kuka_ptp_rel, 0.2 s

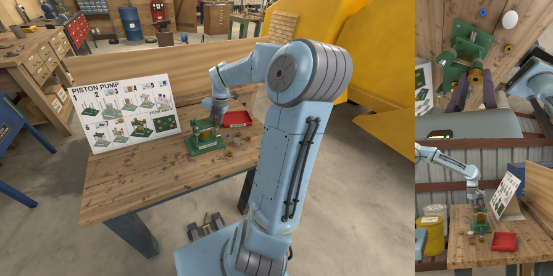R joints 42 20 38 103 -34 73 -145, 504 -102 153, 0 0 -100, -82 -58 0, 26. Torso joints 381. Base. Camera 17 153 573, 67 -28 -69, -38 -92 0

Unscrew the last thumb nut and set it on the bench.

PTP_REL {A1 1.61, A2 0.88, A3 2.42, A4 -0.52, A5 -2.03, A6 0.67, A7 -14.04}
GRIP(17.8)
